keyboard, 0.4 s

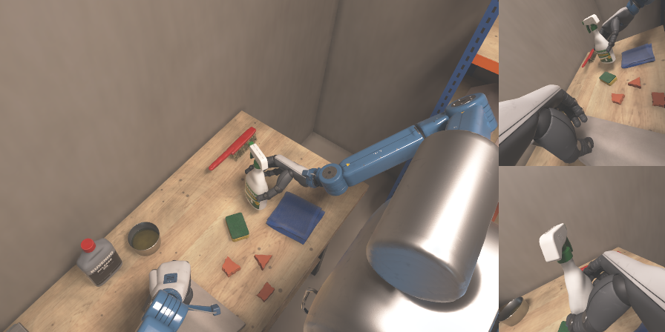R 32 1236 794, -79 56 -24, -29 0 96, 92, tips 21 16 177, 29 131 181, 4 129 178, -18 127 173, -40 129 154. L -180 1207 401, 0 100 0, 13 0 -99, 37, tips 21 -38 177, 30 -96 179, 6 -95 178, -18 -96 172, -39 -99 155. Camera 1401, 0 82 58, 100 -1 0

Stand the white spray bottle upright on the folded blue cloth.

R> d25 f1 s3 q3 x15
